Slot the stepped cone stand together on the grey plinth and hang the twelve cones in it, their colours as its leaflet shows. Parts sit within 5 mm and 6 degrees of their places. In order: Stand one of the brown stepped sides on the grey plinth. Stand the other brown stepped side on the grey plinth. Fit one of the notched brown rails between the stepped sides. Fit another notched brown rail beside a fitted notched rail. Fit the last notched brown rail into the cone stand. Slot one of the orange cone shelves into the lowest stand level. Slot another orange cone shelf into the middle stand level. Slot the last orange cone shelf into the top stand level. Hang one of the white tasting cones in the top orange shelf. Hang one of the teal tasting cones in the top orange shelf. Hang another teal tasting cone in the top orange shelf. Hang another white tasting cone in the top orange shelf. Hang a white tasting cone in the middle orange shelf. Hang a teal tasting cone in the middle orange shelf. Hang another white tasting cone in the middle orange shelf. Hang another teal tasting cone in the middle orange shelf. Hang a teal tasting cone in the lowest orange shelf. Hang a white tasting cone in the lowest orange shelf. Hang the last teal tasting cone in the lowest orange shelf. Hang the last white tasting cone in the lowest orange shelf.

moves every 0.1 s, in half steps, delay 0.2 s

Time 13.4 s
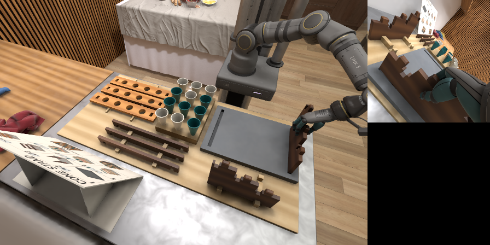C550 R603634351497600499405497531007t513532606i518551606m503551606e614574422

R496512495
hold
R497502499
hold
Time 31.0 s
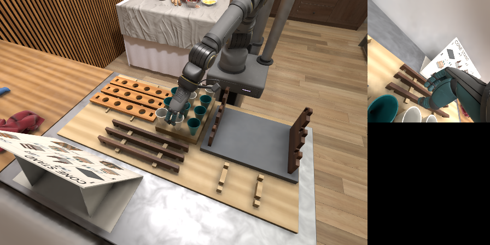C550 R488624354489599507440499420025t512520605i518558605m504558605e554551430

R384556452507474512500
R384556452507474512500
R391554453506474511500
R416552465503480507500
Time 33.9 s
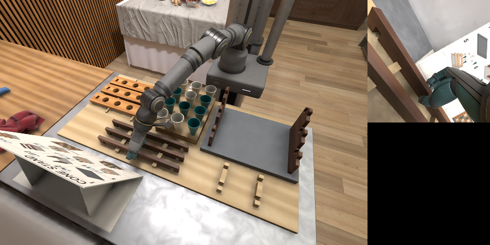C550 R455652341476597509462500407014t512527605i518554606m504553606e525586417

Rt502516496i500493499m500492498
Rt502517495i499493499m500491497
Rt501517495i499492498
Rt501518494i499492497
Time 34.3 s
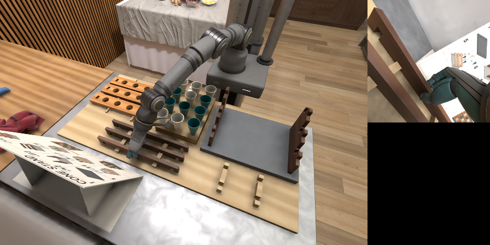C550 R455652341476597509462500407007t512529605i518549606m503549605e525586418

hold
Rt501519493
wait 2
R500476500
R502448499
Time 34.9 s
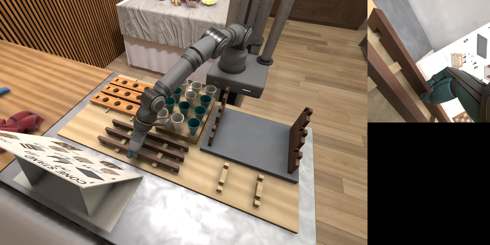C550 R455652341476597509462500407007t512529606i518549605m503549605e525586417

R513418501498502501500
R533408503
R562420507496500501500
R588440508494500502500
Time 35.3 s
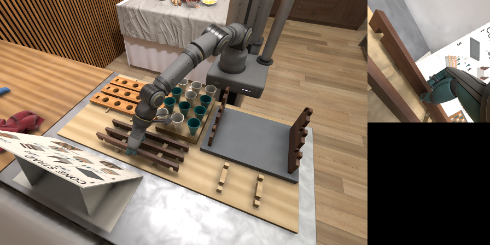C550 R457643341476597509462499407007t512530605i518549606m503549606e528578419

R605462508493500503500
R614474509493500503500
R616480508493500503500
R614482509494500502500
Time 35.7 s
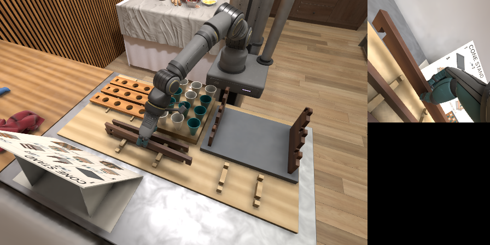C550 R472633341474596505462495408007t512530605i518549606m503549606e540562422

R614484509494500502500
R614484509494500502500
R616482508493500503500
R614482509493500503500
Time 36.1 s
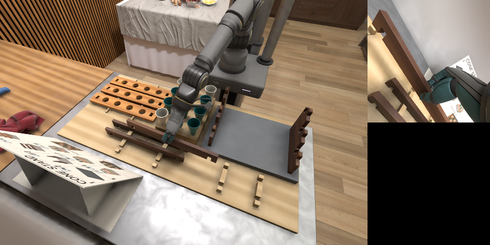C550 R492630342472596501462490408007t512530605i518549606m503549606e555554426

R614482509493500503500
R615482506494500502500
R615482506494500502500
R617482505493500503500
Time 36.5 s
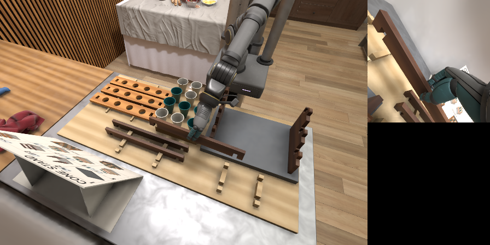C550 R512627344470595496463485409007t512530605i518549606m503549606e571550431

R616482508493500503500
R616482508493500503500e599522542
R616482508493500503500
R617484505493500503500
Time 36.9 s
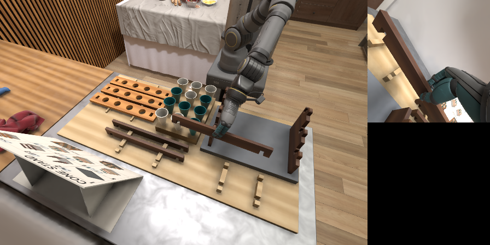C550 R533624345469595492463480409007t512530605i518549606m503549606e588552438

R615484506493500503500
R607490507494500502500
R577508506496500501500
R544526503
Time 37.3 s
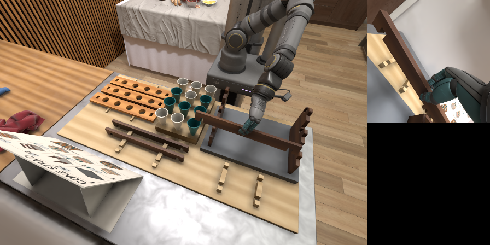C550 R553621345467594488463475410007t512530605i518549606m503549606e603558446

R515528501498500501500
hold
hold
hold
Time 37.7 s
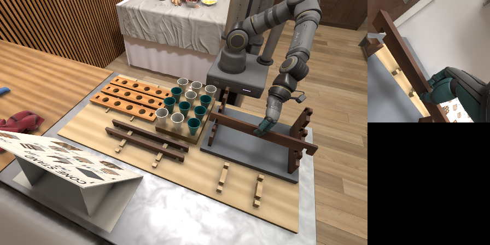C550 R561625346466593486463474411007t512530605i518549606m503549606e608562447

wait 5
R496500500
hold
hold
hold
R496498501503496501500
R497498503503492501500
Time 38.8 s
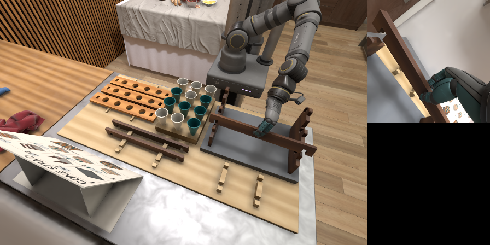C550 R561625346466593486463473411007t512530605i518549606m503549606e608562447

R497498503503492501500
R497498503501492502500
R498504501
R498508501
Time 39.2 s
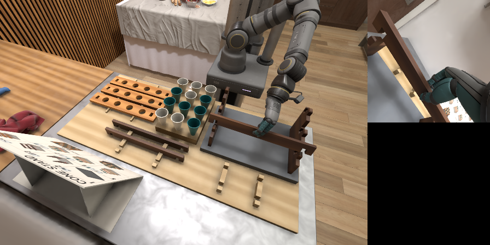C550 R561625346466593486467474409007t512530605i518549606m503549606e606560447

R498512501
R496514501
R498516501
R498516501
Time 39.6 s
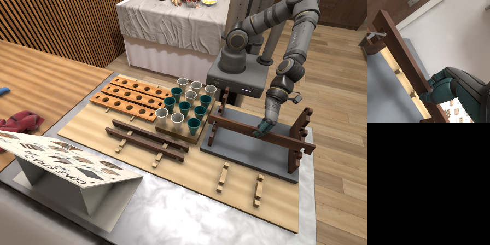C550 R561626346466593485468474409007t512530605i518549606m503549606e606560447

R498512501
hold
hold
hold
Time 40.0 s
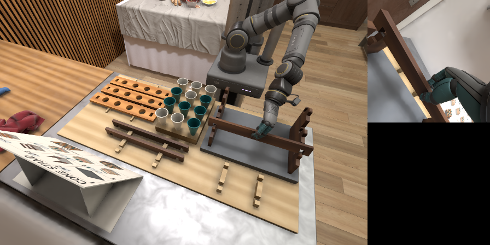C550 R561629346466593485468474409007t512530605i518549606m503549606e607561446

R502508506
R506518511
R507530512
R503534509
